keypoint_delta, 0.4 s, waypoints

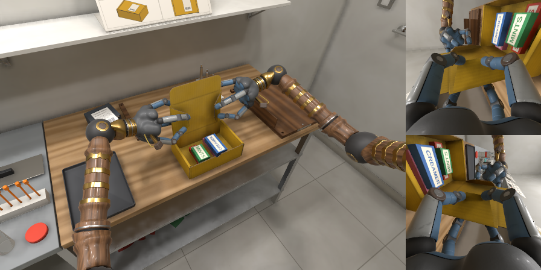R 74 585 730, -86 27 -42, -48 -68 55, 56, tips 0 -38 179, 39 0 179, 0 38 179, -38 0 179. L -68 585 648, 80 28 54, 24 68 -70, 56, tips 0 38 179, 39 0 180, -1 -38 179, -38 0 179. Base. Camera 1607, 2 72 70, 100 -3 0

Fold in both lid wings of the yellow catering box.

R500500500497496504503503498t500506500i499501499m501500500r504500500 L500500500498495504501503496t500495500i494499500m501501500r505500500 B500500500
